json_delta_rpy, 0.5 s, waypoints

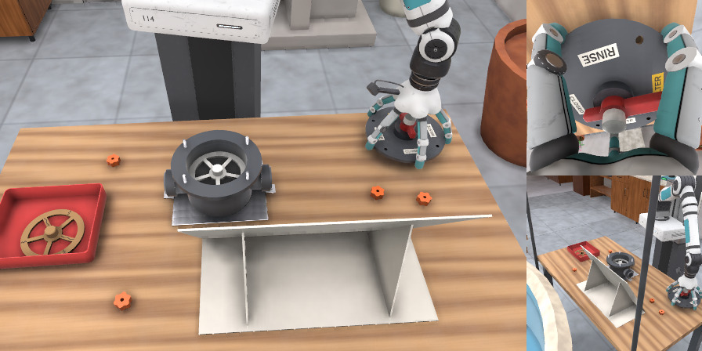R 204 557 35, 1 0 -100, -56 83 0, 158, tips 0 -97 142, 92 -30 142, 57 78 142, -57 79 141, -94 -30 141. Camera 969 345 724, -64 -11 -76, -17 99 1

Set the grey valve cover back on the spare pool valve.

{"arm": {"position": {"x": 28.3, "y": -45.8, "z": 50.0}, "rotation": {"roll": -0.3, "pitch": 0.3, "yaw": -0.3}, "thumb": {"thumb_x": 0.0, "thumb_y": 33.4, "thumb_z": 8.7}, "index": {"index_x": -45.4, "index_y": 15.6, "index_z": 8.6}, "middle": {"middle_x": -28.1, "middle_y": -38.5, "middle_z": 8.6}, "ring": {"ring_x": 28.0, "ring_y": -38.9, "ring_z": 8.6}, "little": {"little_x": 47.4, "little_y": 14.8, "little_z": 8.9}}}
